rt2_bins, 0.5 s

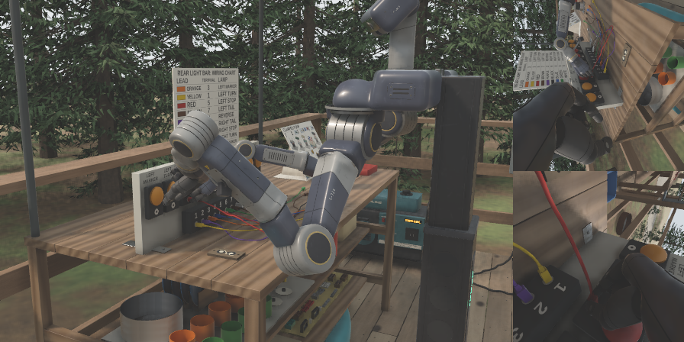R 691 -52 135, 78 -15 -60, -1 97 -26, 0, tips 18 37 124, 16 58 125, 7 45 62, -10 43 56, -22 41 51. L 400 441 286, 71 0 -71, 1 100 0, 13, tips 15 -27 124, 15 -67 126, 6 -44 74, -10 -41 66, -21 -39 59. Base. Camera -228 1265 556, 45 -87 -20, -89 -46 0

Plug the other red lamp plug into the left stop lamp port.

0 125 130 128 128 128 128 255 128 124 130 127 131 131 128 128 128 128 128 128 128 128 128 128 128 128 128 128 128 221 128 128 128 128 128 128 128 128 128 128 128 128 128 128 128 128 128 128
